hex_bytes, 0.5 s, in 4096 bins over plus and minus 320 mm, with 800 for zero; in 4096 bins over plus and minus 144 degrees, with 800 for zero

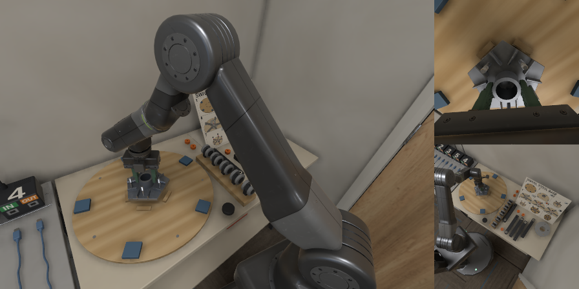R -213 561 497, 0 100 0, 100 0 5, 49. Base. Camera 641, 5 61 79, 100 -9 0

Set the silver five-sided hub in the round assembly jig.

8158018CC8077FB800AFA800800800
